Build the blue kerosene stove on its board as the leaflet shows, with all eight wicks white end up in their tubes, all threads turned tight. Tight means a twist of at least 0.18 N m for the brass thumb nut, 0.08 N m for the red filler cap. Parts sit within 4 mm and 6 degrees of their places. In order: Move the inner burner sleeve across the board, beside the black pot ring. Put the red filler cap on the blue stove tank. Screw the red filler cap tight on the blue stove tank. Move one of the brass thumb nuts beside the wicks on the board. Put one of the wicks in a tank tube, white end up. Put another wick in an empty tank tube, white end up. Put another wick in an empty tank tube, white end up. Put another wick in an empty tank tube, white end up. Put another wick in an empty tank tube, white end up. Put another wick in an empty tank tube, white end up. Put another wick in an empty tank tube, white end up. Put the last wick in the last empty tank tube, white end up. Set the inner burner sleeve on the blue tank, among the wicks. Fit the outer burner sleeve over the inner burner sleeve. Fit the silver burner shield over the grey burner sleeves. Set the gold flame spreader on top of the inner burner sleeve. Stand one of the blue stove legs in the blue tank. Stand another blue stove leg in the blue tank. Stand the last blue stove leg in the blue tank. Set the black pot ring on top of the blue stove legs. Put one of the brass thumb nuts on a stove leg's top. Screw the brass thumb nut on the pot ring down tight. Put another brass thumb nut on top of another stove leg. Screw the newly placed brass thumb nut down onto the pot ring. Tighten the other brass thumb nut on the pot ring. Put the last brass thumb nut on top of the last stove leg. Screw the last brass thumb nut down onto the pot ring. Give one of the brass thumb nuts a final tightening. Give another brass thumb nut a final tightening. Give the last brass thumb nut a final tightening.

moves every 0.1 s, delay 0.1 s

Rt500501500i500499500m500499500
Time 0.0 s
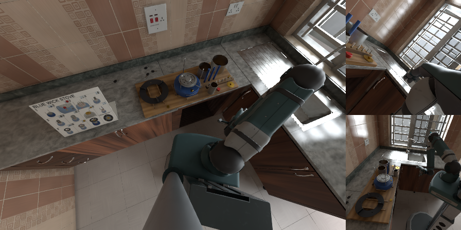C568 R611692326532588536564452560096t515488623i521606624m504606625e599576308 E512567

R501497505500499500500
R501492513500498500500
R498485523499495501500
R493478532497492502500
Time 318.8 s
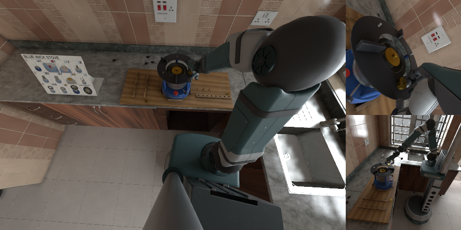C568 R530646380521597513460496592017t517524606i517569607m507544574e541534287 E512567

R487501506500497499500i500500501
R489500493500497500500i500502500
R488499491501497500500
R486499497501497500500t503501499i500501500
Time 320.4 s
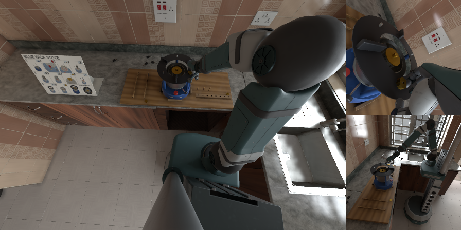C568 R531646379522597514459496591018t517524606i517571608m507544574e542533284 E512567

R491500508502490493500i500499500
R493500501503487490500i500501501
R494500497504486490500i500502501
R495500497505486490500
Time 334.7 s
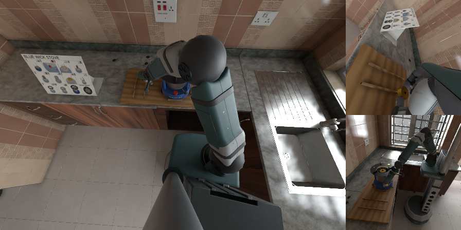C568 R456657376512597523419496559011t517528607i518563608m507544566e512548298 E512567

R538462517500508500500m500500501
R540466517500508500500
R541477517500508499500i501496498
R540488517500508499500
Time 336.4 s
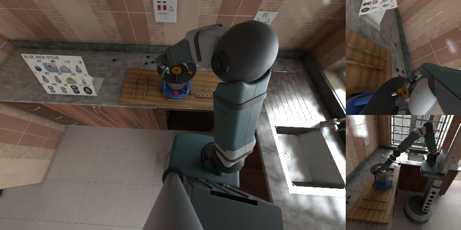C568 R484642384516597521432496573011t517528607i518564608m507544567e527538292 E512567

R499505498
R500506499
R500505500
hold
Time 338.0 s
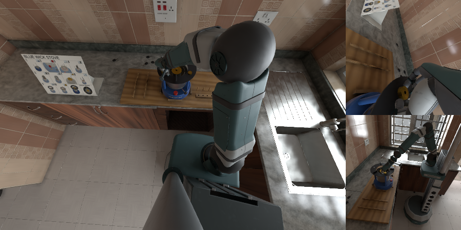C568 R483645383516597520432496573018t517524607i517569608m507544571e527539292 E512567

R506499510498505502500
R499499512
R494500507i500500499
R494500496500499500500
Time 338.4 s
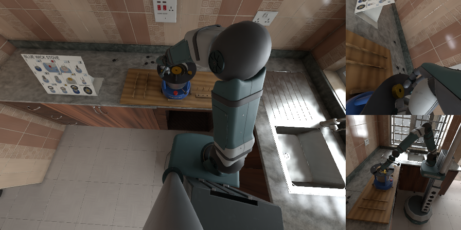C568 R484645387515597517435496576018t517524607i517570608m507544574e527540294 E512567

R493500489500498500500
R490500489500498500500
R487499493500497500500
R485499499t502502498
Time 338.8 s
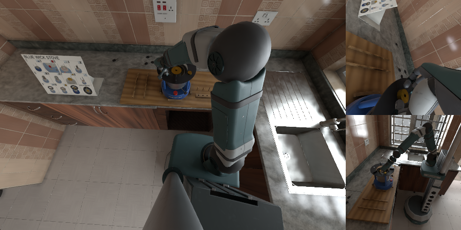C568 R481645383514597517433496574019t516523607i517569607m507544574e526540293 E512567

R494500496
R511500485t500503498
R519500484500502500500
R515499497t499500500
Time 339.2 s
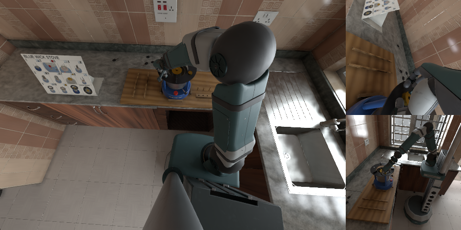C568 R482645379514597518432496574017t518525605i517569607m507544574e526538291 E512567

R510500509500502500500t499499501
R512501512500503500500i499496499
R515501506500503500500
R515500500500503500500i500496499
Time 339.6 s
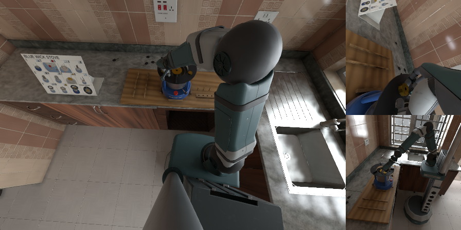C568 R486645382515597518435496576019t517524606i517572608m507544574e528538290 E512567

R505500504i500495499
R490500516500499500500
R482501517500498500500i500496499
R486501503500498500500i499500500
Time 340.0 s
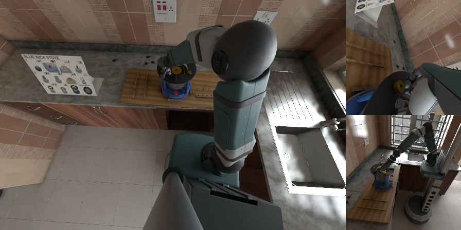C568 R485645386515597518436496576017t517524606i517568607m507544574e527539293 E512567

R491499490500498500500i500502500
R491498488500497500500
R487499494500497500500t503501499
R485501500500498500500
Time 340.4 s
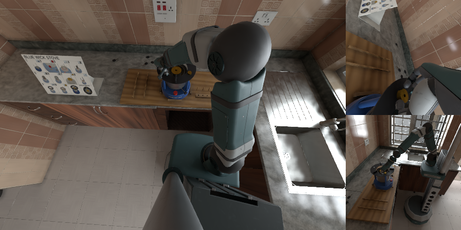C568 R481645384514597518433497574018t516523607i517569607m507544574e526540293 E512567

R494500496t502502499
R511500485
R519499484500502500500t499502499
R515499497t499500500
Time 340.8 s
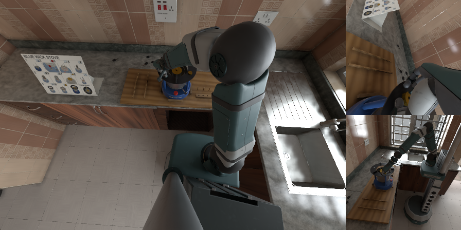C568 R482645379514597518432496574017t518524606i517569607m507544574e526539291 E512567

R510501509500502500500i500499500
R512501511500503500500
R515500506500503500500i499496500
R515500500500503500500
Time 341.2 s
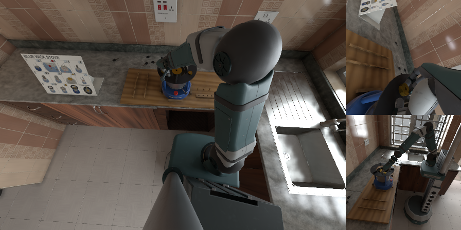C568 R486645382515597518435496576019t517524606i517572608m507544574e528538290 E512567

R506501505i500495499
R490501517500500500500
R482500517500498500500i500496498
R486500502500498500500i500501500
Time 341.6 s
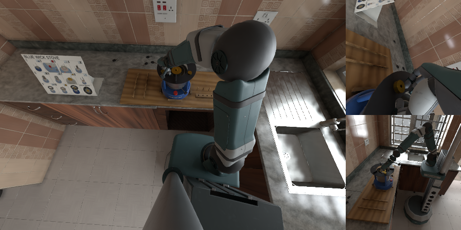C568 R485645386515597517436496577017t517524606i517568608m507544574e527539293 E512567

R492499490500498500500
R490499488500497500500
R486500494500497500500
R485500500500498500500
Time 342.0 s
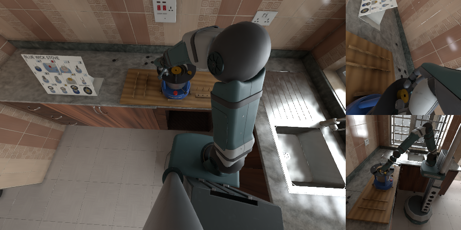C568 R480645383514597518433496574018t517523607i517569608m507544574e525540293 E512567

R495500496t501502499
R511500485
R519499484500502500500t499502499
R515499497t499500500
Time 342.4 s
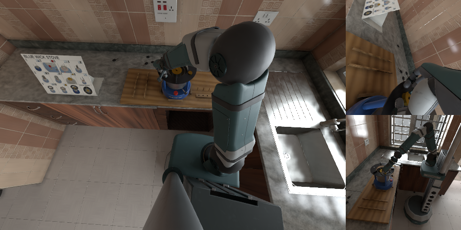C568 R482645379514597518432496574017t518525606i517569608m507544574e526539291 E512567

R510501509500503500500
R512501512500503500500
R515500506500503500500i500496499
R515500500500503500500i500496499
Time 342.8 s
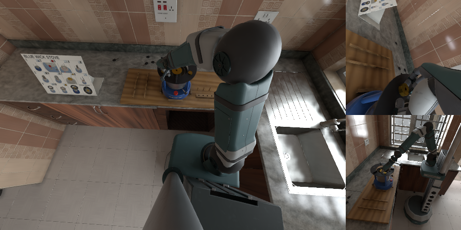C568 R486645382515597518435496576018t517525606i517572608m507544574e528538290 E512567

R508500502
R497500509500500500500i500495498
R491501511
R493501507i500499500
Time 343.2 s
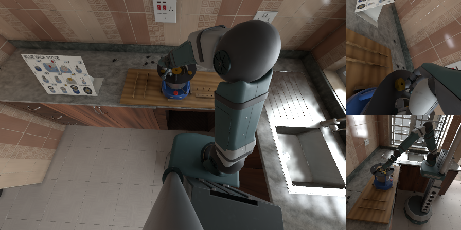C568 R487645384515597517436496577017t517524606i517568607m507544574e528538292 E512567

Ri500501501
Ri500502501
hold
R497499503
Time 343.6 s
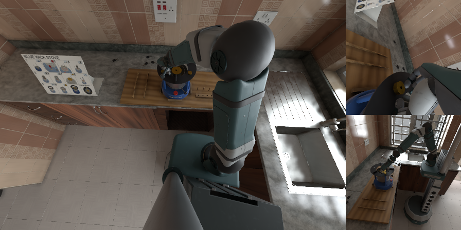C568 R486645385515597517436496577017t517525606i517569608m507544574e527539293 E512567

R493499507500499500500
R492499505
R494499495500498500500
R494500489500498500500
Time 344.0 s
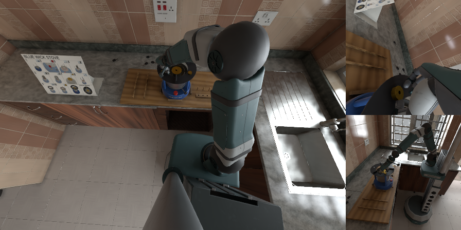C568 R483645387515597517435496576018t516524607i517569608m507544574e526540294 E512567

R490500489500497500500
R486500494500497500500t502501500
R485500500t503501499
R494500496500499500500t502502499
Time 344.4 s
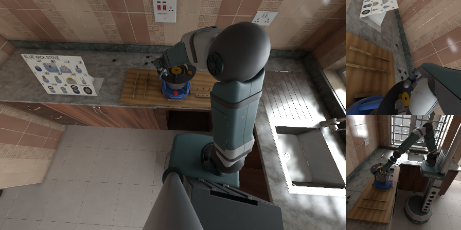C568 R479645383514597518432496573019t517523607i517569608m507544574e525540293 E512567

R511500485500500500500
R519499484500502500500
R515499497500503500500t499500500
R510500509
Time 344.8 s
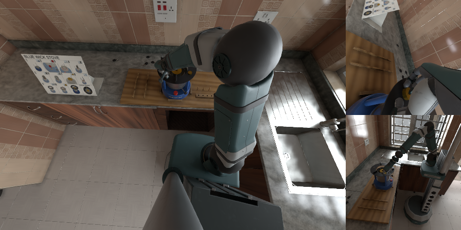C568 R483645379514597518433496574019t518525606i518573609m507544574e527538291 E512567

R512501512499503500500i499496499
R515501506499503500500
R515500500500503500500i500496499
R506500505i500495498
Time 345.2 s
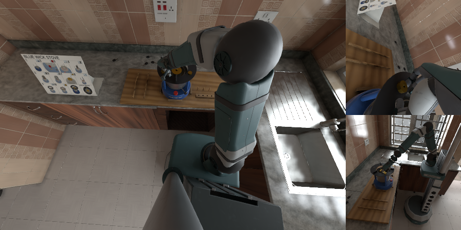C568 R487645382515597517436496577019t517524606i516572609m507544574e528538291 E512567

R490500516500500500500
R482501516500498500500i500496498
R486501503500498500500i500501500
R492499491500498500500i500502501
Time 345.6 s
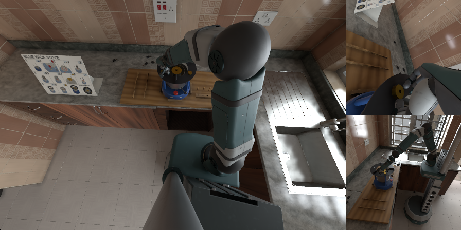C568 R484645386515597517435497576017t517523607i517567607m507544574e527540294 E512567

R491499488501497500500
R486500493501497500500
R484500499500498500500
R494500497t502502499
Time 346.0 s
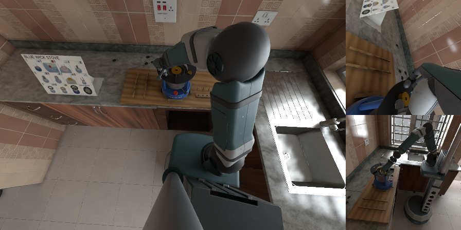C568 R479645383514597518432496573018t517523607i517569608m507544574e525540293 E512567

R512500485t500502499
R519499484500502500500t500502499
R515499497t499500500
R510500509500503500500
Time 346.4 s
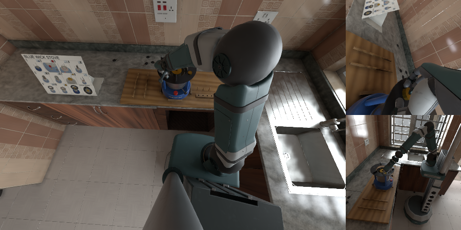C568 R483645379514597518433496574018t518525606i518572608m507544574e527538290 E512567

R512501512499503500500
R515501506499503500500i499496499
R515500500500503500500
R506500505i500495499
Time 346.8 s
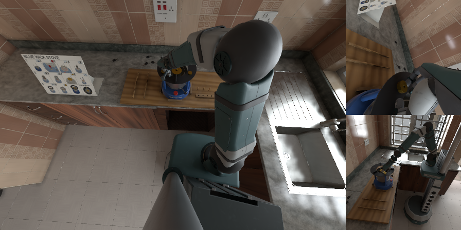C568 R487645382515597517436496577019t517524606i516572608m507544574e528538291 E512567

R490500517500499500500
R482501516500498500500i500496499
R486501502500498500500i500501500
R492499490500498500500
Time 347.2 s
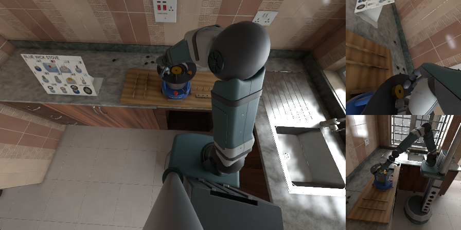C568 R484646386515597517435497576017t516523607i517567607m507544574e527540294 E512567

R491499488501497500500
R487500494501497500500
R485500500500498500500t503501499
R494500497
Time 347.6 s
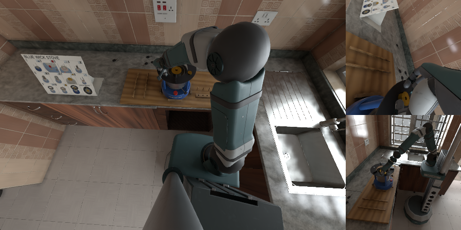C568 R479645383514597518432496573019t517523607i517569608m507544574e525540293 E512567

R511500485t501502499
R519500484500502500500t500502499
R515499497t499500500
R510500509500503500500
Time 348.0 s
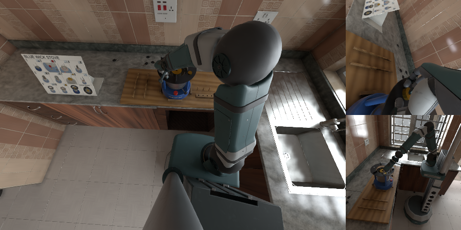C568 R483645379514597518433496574018t518525606i517572608m507544574e527538290 E512567

R512501512500503500500
R515500506499503500500i499496499
R515500500500503500500i500496499
R508500502500502500500i500495499
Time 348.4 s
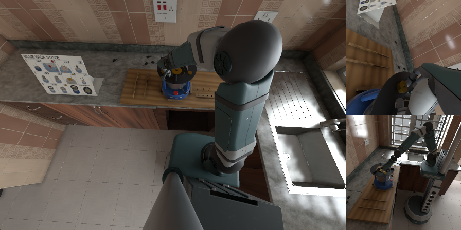C568 R487645382515597517436496577019t517524606i516572608m507544574e528538291 E512567

R497501509500500500500
R491501511i500496498
R493500507500499500500i500500499
R497499502i500501500
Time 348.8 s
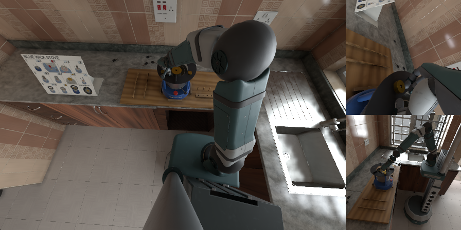C568 R486646385515597517436496577016t517524606i517567607m507544574e528539293 E512567

Ri500502501
hold
R498501503
R494501508
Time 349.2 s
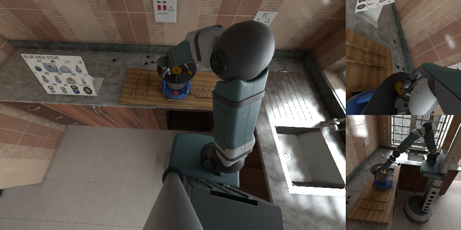C568 R486645385515597517436496577017t517524606i517569608m507544574e527539293 E512567

R492501505500499500500
R494500495500498500500
R494500488500498500500
R490500489500497500500
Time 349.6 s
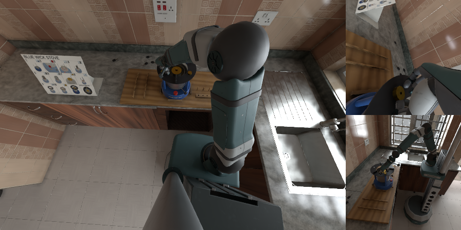C568 R483646385515597517434496575018t516524607i517569608m507544574e526540294 E512567

R486500494500497500500
R485500500500497500500
R495500496t501502499
R511499485501500500500
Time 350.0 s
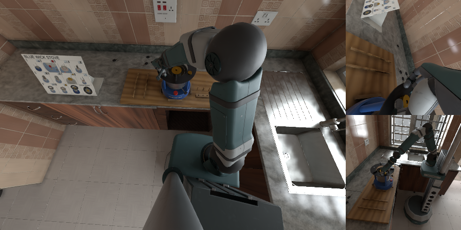C568 R478646383514597518432497573019t518523607i517569608m507544574e525540294 E512567

R519499484500502500500
R515499497500502500500t499500500
R510501509500502500500
R512501512500503500500i499496499
